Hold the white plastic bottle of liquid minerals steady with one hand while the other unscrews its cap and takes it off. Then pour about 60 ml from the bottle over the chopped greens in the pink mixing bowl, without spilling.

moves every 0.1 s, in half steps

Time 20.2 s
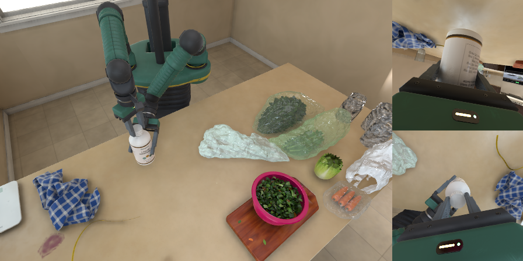C549 R442660389500600500453500412041e420580464 L441688383490538408599500489084e495600454

R501496503498382499500
R501496503498384499500
R501498503500386500500e477504488
R501498503500386500500
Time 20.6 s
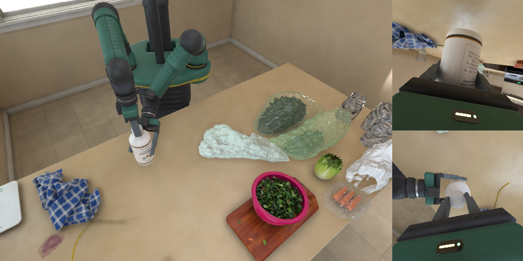C549 R443660390500600500535500406041e416579463 L441688382489538408599500488084e496600454

R499498502498386499500
R501498503498384499500
R501498503498384499500
R501498503500386500500
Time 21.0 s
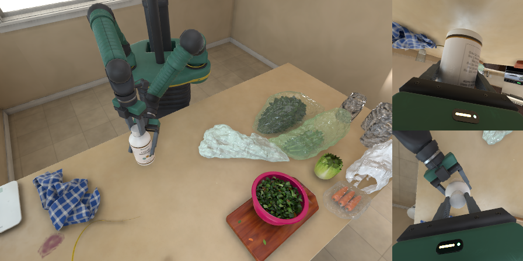C549 R442660390500600500593500463041e412580462 L441688382489538408599500488084e496599454

R501498503498386499500
R501498503498386499500
R501498503498386499500
R503498504500384500500
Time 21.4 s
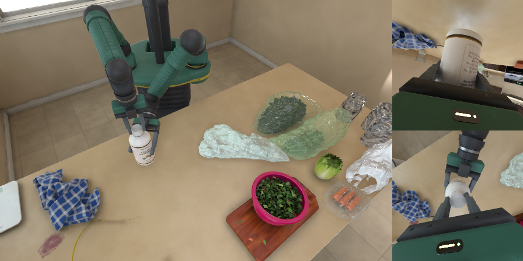C549 R442659390500600500590500544041e409581460 L441688382489538408599500488084e496599454

R503500504500384500500
R503500504501386498500
R503500504501386498500e477514484
R503500504501384498500
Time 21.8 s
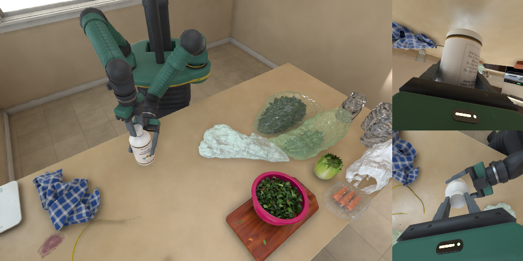C549 R442659389499600501527500596041e405582458 L441688382488538408599500488084e496599454

R503500504501384498500
R503500504501386498500 L500492504498500499500
R504500506500386500500
R504500506500386500500
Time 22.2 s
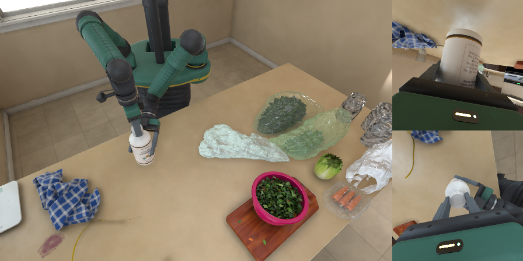C549 R442659389499600500447499585041e402584456 L441688383488538408599501488084e496599454

R502502505501384498500
R503502504501384498500 L501494503
R503502504500394500500
R502502505500432500500
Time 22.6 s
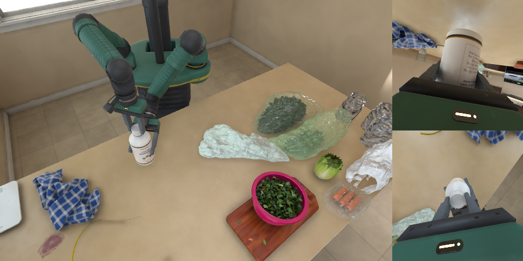C549 R442659389499600500403499523041e399586455 L441688382488538408599500488084e496600453

hold
hold
R502500505500500500500
hold
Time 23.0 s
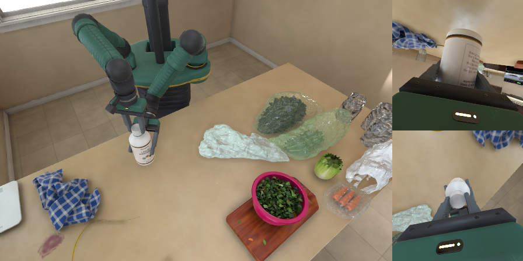C549 R442659389500600500402500518041e398586455 L441688383489538408599500488084e496600453

R503502504500500500517
hold
hold
hold
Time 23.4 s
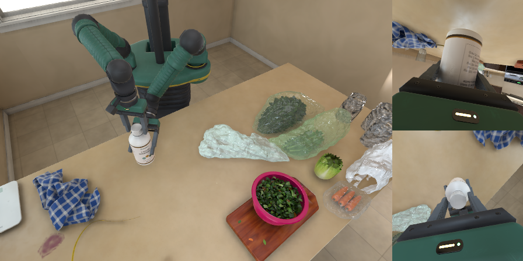C549 R442660389500600500402500518058e398586454 L441687382489538408599500488084e496599454

R502496505500526500500e502506496
R500496504500570500500
R500496504500602500500
R503496504500614500500
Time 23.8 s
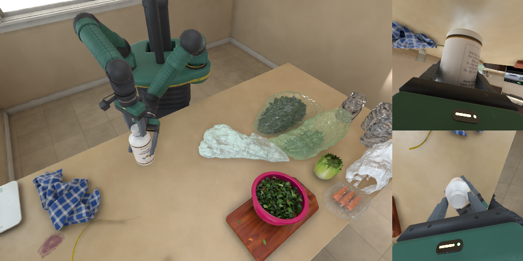C549 R442660389500600500424500565058e399585455 L441688382489538408599500488084e496599454

R502496505500614500500
R503496504500614500500
R500496504500614500500
R500496504500614500500
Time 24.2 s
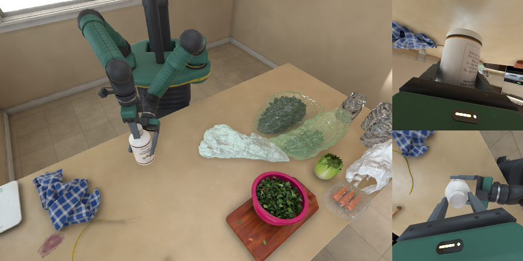C549 R442660389500600500498500600058e403583457 L441688383489538408599500488084e496599454

R500496504500614500500
R501498503500616500500
R501496503500616500500e512500499
R503496504500614500500
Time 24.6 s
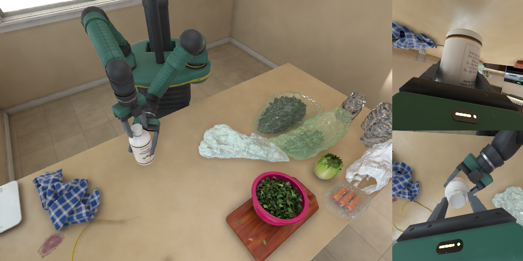C549 R442660389500600500573500568058e407582459 L441688383489538408599500488084e496599454

R500498504500614500500
R502498505500614500500
R501496503500588500500
R501494503500544500500
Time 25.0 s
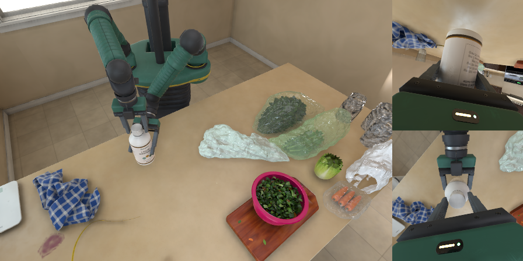C549 R442660389500600500600500505058e410581460 L441688383489538408599500488084e496599454

hold
hold
R501498503498500499460
R501498503498500499460
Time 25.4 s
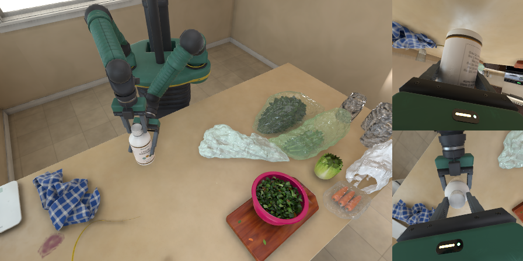C549 R442660389500600500600500503044e410580461 L441688383489538408599500488084e496599454

R500496504500500500460
R500496504500500500490
R500496504500474500490
R501496503500430500490
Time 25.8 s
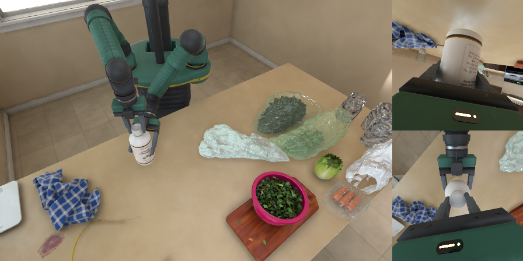C549 R442660389500600500599500516041e410580461 L441688383489538408599500488084e496599454

R501496503500398500500
R501496503500388500500
R500498504500386500500
R500498504500384500500
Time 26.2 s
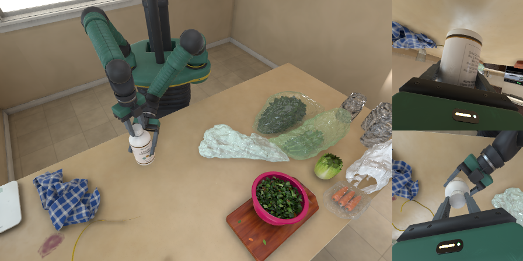C549 R442660389500600501556499583041e407582459 L441688383489538408599500488084e496599454

R500498504500384500500
R501496503500386500500
R501496503498386499500e480514486
R501498503498386499500
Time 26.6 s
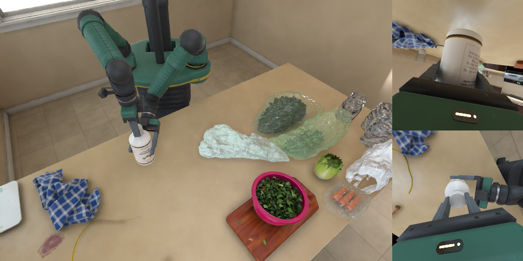C549 R442660389500600501475499597041e403583457 L441688382489538408599500488084e496599454

R500498504498386499500
R501498503498386499500
R501498503498384499500
R501498503500384500500
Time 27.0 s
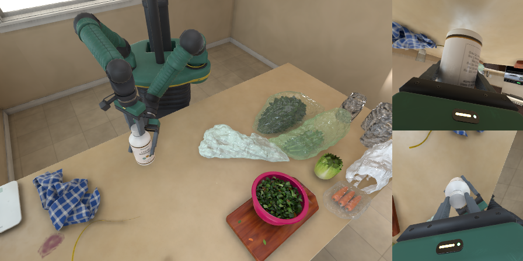C549 R442660389500600500411499546041e400585455 L441688382489538408599500488084e496600454

R501496503500410500500
R501492503498456499500
R501488503498488499500
R503486504
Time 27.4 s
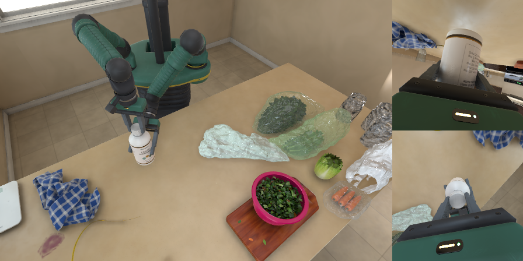C549 R442658389500600500402500517041e398586455 L441688382489538408599500488084e496599454

R503488504
hold
R501496503 L501496503498500499500
hold
